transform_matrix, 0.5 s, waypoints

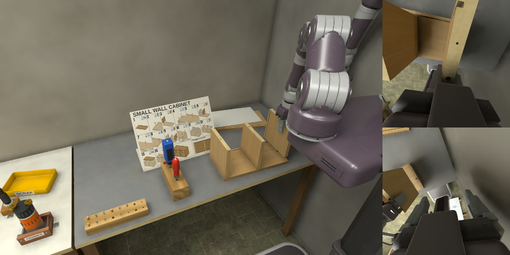R 381 -281 1123, -1 0 -100, -20 -98 0, 90. L 392 -59 992, 0 1 -100, -4 -100 -1, 22. Base. Camera -324 685 1659, 77 -29 -57, -36 -93 -2
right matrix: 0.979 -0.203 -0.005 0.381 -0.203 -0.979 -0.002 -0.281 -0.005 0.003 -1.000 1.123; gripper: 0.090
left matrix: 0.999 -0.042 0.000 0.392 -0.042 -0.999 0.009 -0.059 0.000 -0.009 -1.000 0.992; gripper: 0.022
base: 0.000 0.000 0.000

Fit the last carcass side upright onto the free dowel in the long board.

right matrix: 0.979 -0.203 -0.005 0.380 -0.203 -0.979 -0.001 -0.281 -0.005 0.002 -1.000 1.124
left matrix: 0.999 -0.041 0.007 0.391 -0.041 -0.999 0.005 -0.062 0.007 -0.005 -1.000 0.983; gripper: 0.000
